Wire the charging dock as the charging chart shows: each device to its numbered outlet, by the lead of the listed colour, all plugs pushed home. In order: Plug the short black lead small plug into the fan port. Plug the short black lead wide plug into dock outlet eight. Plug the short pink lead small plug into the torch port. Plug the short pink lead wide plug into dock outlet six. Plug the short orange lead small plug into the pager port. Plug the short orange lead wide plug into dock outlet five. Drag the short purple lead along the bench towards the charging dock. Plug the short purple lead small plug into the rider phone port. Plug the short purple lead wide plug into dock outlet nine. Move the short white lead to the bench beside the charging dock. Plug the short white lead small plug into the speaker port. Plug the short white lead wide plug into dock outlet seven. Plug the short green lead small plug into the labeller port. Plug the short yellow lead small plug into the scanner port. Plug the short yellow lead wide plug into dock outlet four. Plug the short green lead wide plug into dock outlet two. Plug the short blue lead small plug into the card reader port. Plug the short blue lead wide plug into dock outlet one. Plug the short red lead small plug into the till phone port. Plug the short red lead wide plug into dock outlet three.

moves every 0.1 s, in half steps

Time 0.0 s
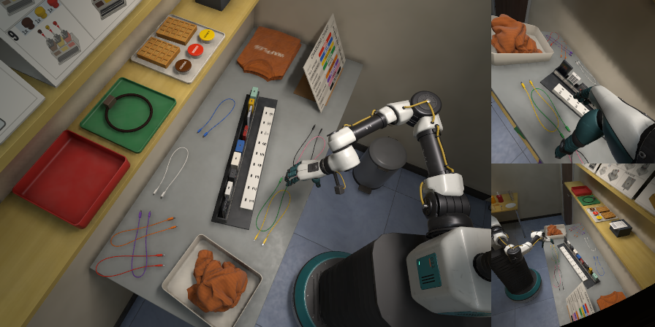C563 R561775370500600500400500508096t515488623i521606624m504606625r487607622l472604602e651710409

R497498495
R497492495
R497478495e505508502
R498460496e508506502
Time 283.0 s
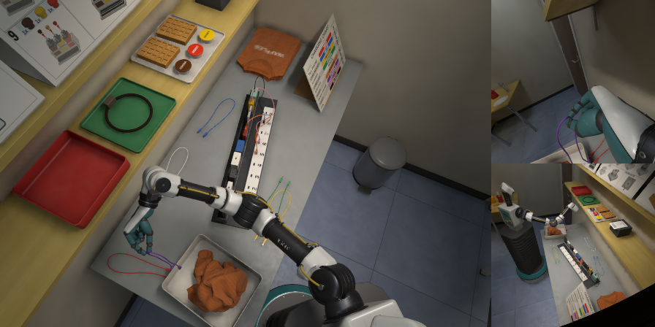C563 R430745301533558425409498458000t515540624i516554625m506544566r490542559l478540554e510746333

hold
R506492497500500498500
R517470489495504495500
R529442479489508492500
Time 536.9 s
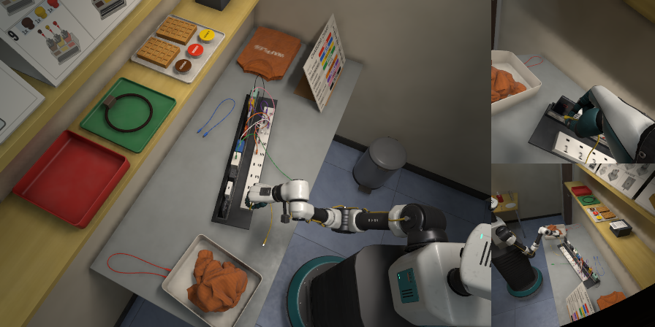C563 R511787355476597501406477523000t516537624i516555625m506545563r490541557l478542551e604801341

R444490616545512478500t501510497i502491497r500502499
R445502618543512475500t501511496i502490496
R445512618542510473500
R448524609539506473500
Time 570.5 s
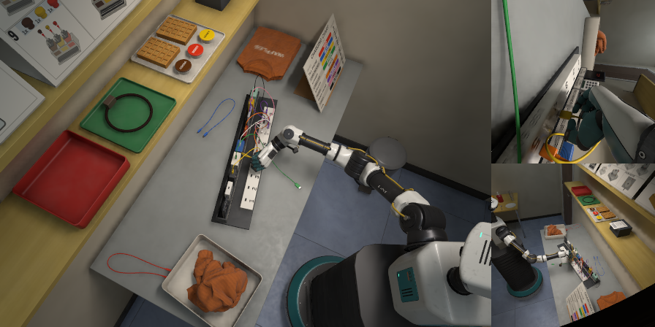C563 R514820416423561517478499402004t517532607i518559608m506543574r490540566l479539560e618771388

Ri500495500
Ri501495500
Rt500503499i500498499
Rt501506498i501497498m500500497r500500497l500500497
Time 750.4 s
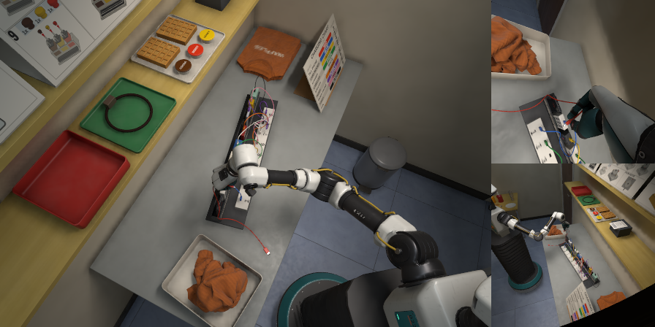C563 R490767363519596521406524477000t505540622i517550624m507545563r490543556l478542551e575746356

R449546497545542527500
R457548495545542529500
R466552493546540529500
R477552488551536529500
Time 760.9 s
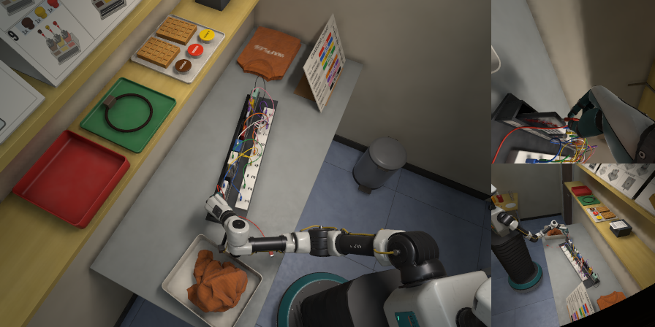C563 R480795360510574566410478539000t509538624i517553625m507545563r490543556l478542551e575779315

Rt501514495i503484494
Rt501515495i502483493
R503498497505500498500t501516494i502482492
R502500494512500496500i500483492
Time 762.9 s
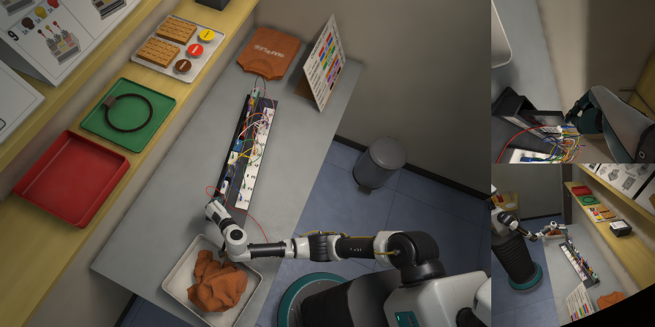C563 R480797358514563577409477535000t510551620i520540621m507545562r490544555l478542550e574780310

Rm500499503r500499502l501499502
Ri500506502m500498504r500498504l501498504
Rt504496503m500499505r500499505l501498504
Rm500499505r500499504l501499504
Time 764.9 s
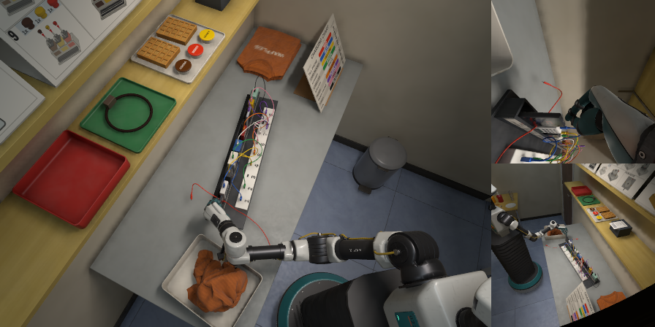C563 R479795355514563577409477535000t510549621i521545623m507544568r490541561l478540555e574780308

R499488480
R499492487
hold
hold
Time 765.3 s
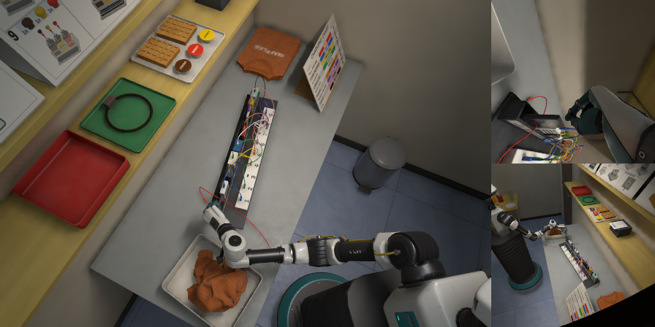C563 R479794353514563577409477535000t510549621i521545623m507544568r490541561l478540555e573779306

hold
R503494499
hold
hold
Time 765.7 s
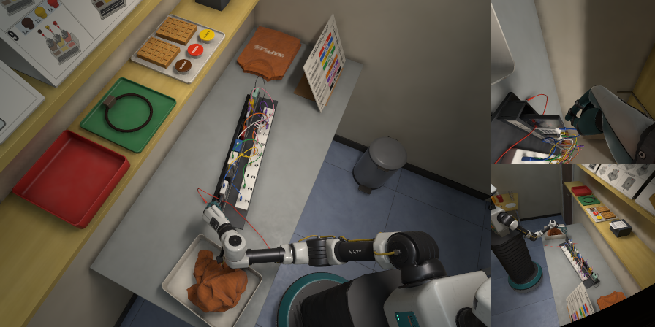C563 R479794353514563577409477535000t510549621i521545623m507544568r490541561l478540555e573779306

hold
hold
hold
hold
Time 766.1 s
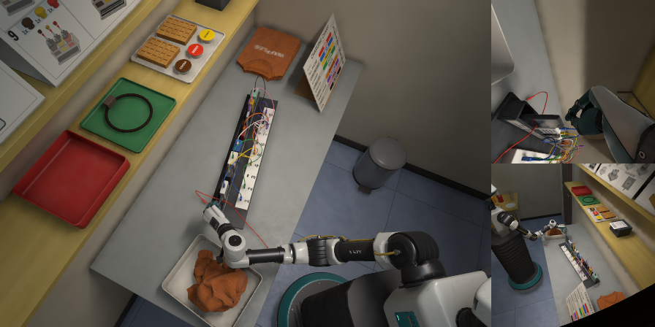C563 R479794353514563577409477535000t510549621i521545623m507544568r490541561l478540555e573779306

hold
hold
hold
hold
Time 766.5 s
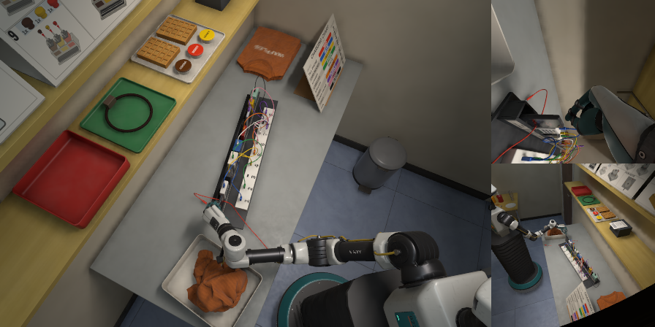C563 R479794353514563577409477535000t510549621i521545623m507544568r490541561l478540555e573779306

hold
hold
hold
hold
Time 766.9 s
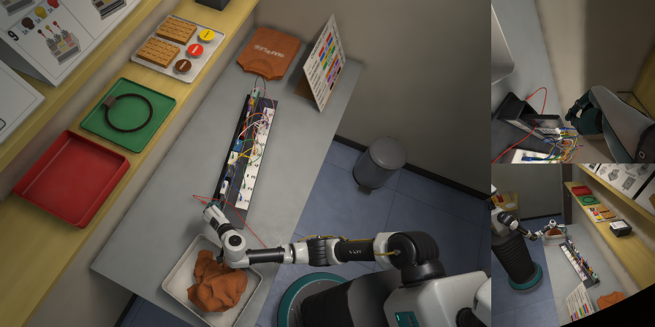C563 R479794353514563577409477535000t510549621i521545623m507544568r490541561l478540555e573779306

hold
hold
hold
hold
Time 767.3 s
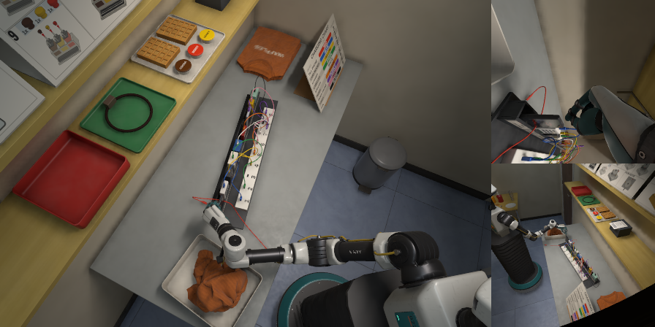C563 R479794353514563577409477535000t510549621i521545623m507544568r490541561l478540555e573779306

hold
hold
hold
hold
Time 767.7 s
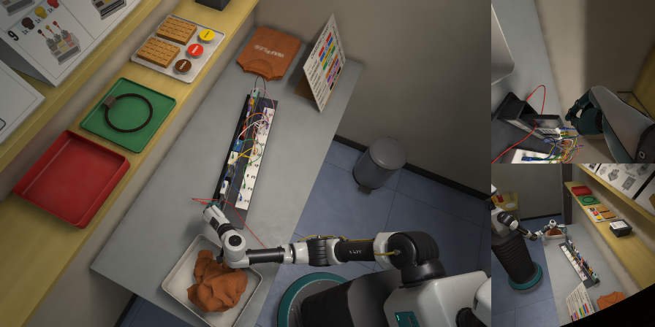C563 R479794353514563577409477535000t510549621i521545623m507544568r490541561l478540555e573779306

hold
hold
hold
hold
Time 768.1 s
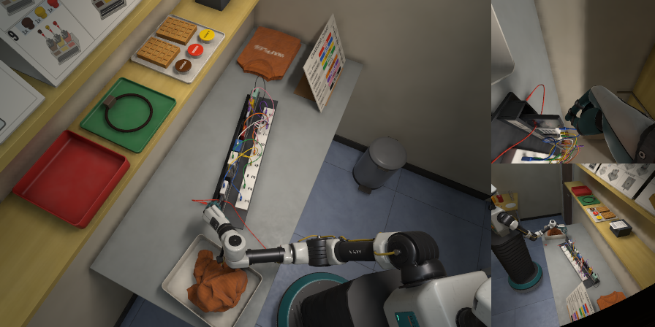C563 R479794353514563577409477535000t510549621i521545623m507544568r490541561l478540555e573779306

hold
hold
hold
hold
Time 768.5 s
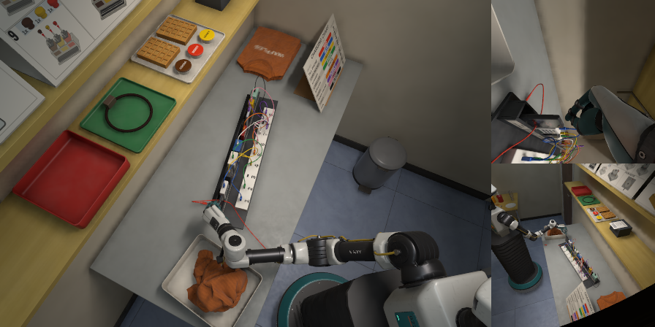C563 R479794353514563577409477535000t510549621i521545623m507544568r490541561l478540555e573779306

hold
hold
hold
hold
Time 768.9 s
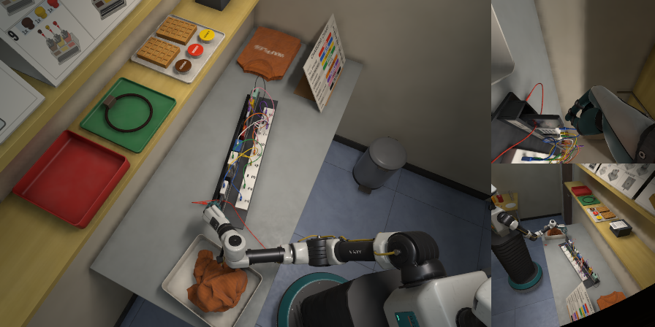C563 R479794353514563577409477535000t510549621i521545623m507544568r490541561l478540555e573779306

hold
hold
hold
hold
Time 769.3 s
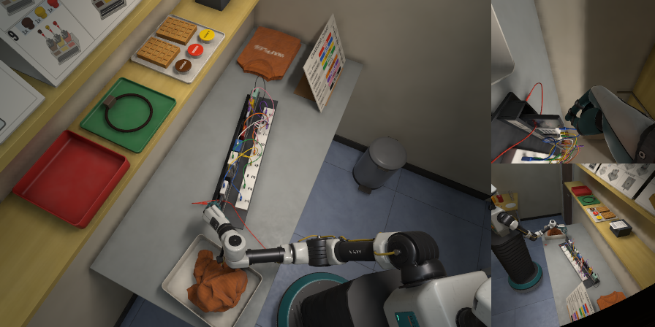C563 R479794353514563577409477535000t510549621i521545623m507544568r490541561l478540555e573779306

hold
hold
hold
hold
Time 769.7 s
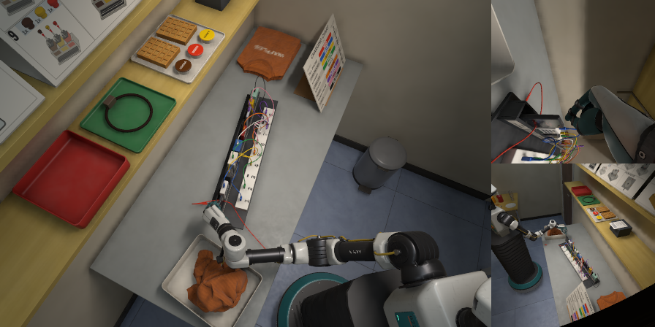C563 R479794353514563577409477535000t510549621i521545623m507544568r490541561l478540555e573779306

hold
hold
hold
hold
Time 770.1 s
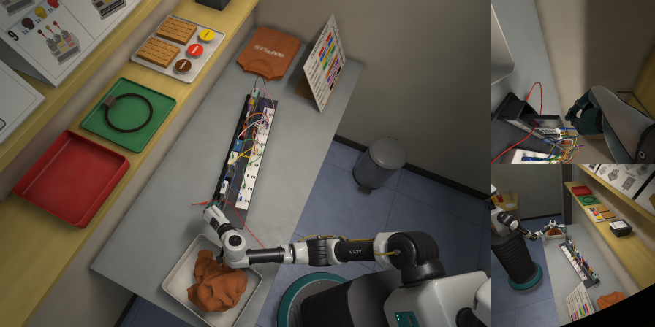C563 R479794353514563577409477535000t510549621i521545623m507544568r490541561l478540555e573779306

R501488496497492481500t502497501i501503502
R500480494493484463500t501491502i500508503m500500502r500500501l501500501
R497472492490478449500t501483502i499515504m500500505r500500502l501499503
R497472490487472445500t501481502i499519503m500500506l500499504
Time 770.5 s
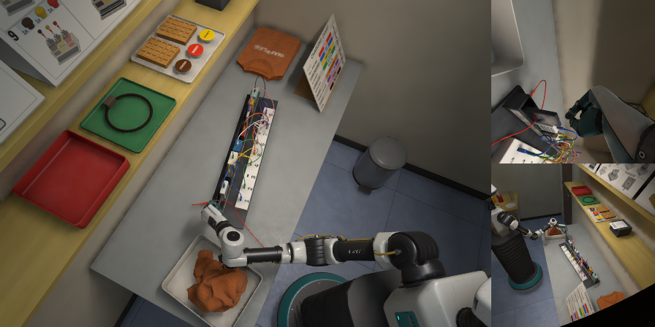C563 R479792352520562576404497527000t510541622i521551626m507544570r490541562l479540556e569777306

R497468490486468445500t501486501i498516501r500500502l500499503
R499468493484464448500t502493500i498512500r500500502
R498468495483460452500t502498501i498505499r500500502
R497466497479456455500t502500501i499502499
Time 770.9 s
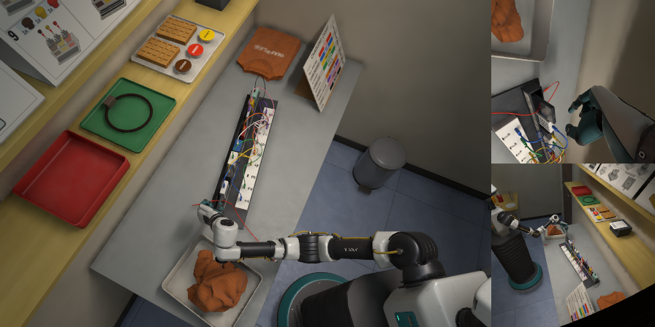C563 R478786351524562575406534502012t512528623i519566627m507544574r490541564l479539559e562771308

R496466499479454457500i499500499r500499501
R496466499477454461500t501500500i498499499r500499501
R498468499476452464500t501500500
R497468501474450468500t501500500i498500499
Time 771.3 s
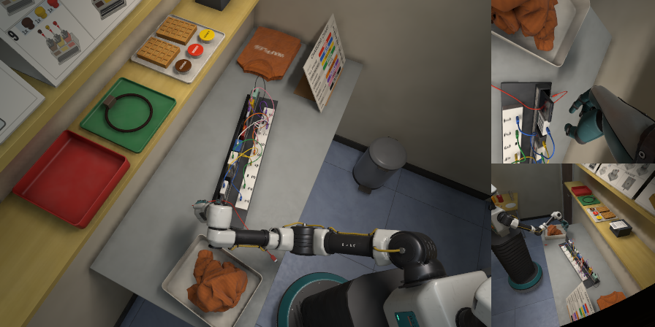C563 R476781351518567572424556467012t513528624i517566626m507544574r490540566l479539559e555763314

R496468505472448474500
R493468506472448478500t501500501i498500500
R496472505474450485500i499500500
R497476503476456490500
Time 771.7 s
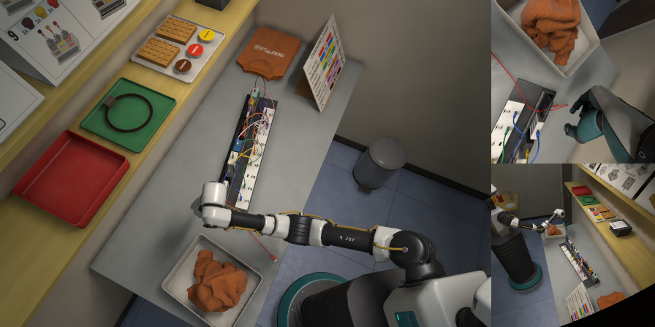C563 R474776351505578563451557434012t514528625i515566626m507544574r490540566l479539559e551753320

R499484502484474496500
hold
R503496497498498499500
hold
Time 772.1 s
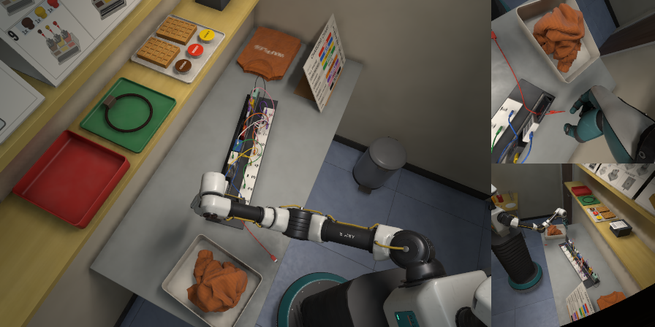C563 R474775352500582558460553425012t514528625i515565625m507544575r490540566l479539559e550751323

hold
B500498504
B500490517
B500480536
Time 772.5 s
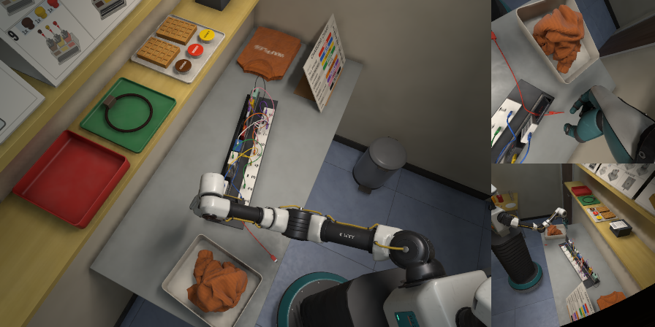C563 R472774350499582558462553424012t514528625i515565625m507544575r490540566l479539559e548750323

B501471552
B501466562
B501465565
B501466563
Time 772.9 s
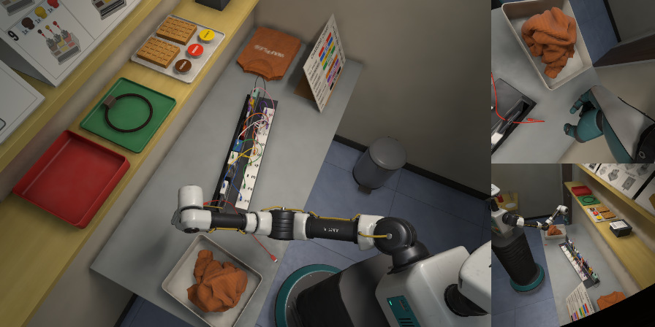C563 R454775337490582556475552419012t514528625i515565625m507544575r490540566l479539559e534750322

B501472551
B501481535
hold
hold
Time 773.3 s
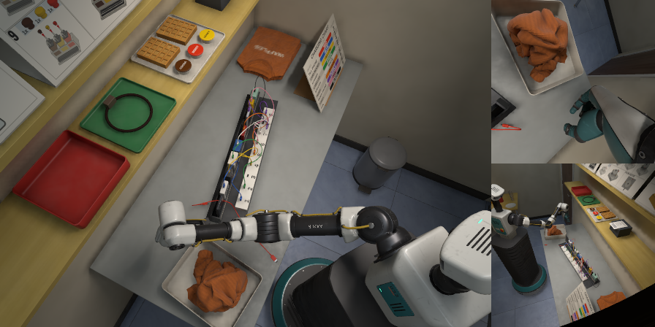C563 R443775326484582555484553417012t514528625i515565625m507544575r490540566l479539559e525751319

hold
hold
hold
hold
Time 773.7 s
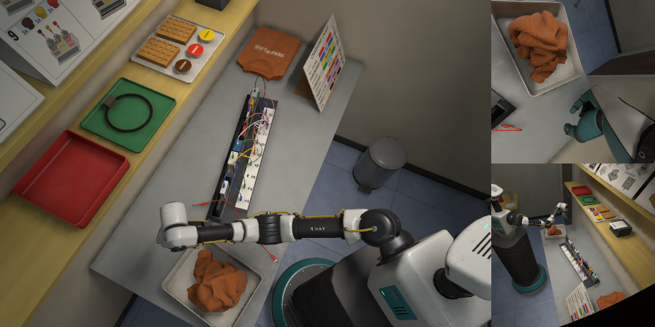C563 R445774325484582555483553417012t514528625i515565625m507544575r490540566l479539559e525751319

hold
hold
hold
hold
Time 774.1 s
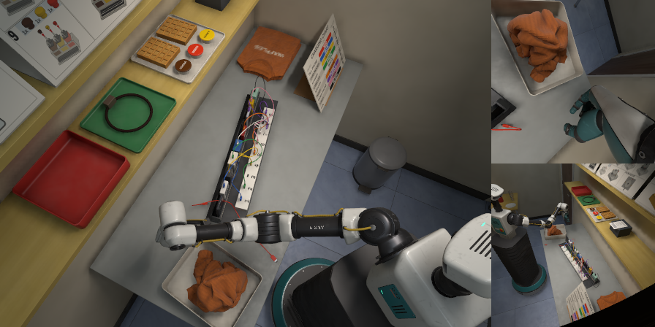C563 R444775326484582555483553417012t514528625i515565625m507544575r490540566l479539559e525750320

hold
hold
R503506500e499506502
R503520500e499522502
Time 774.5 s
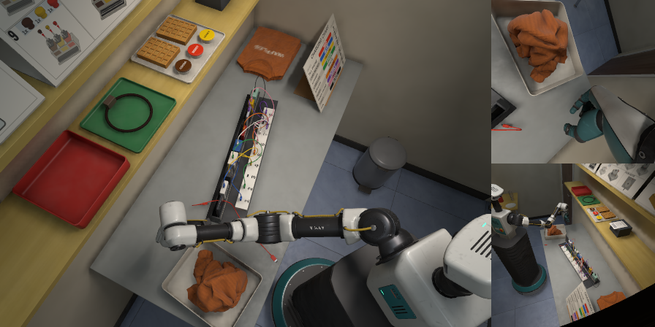C563 R444775326484582555483553417012t514528625i515565625m507544575r490540566l479539559e525751320

R504540498e499540502
R503552500e500552503
R503552500e499554504
R503546500e498550503
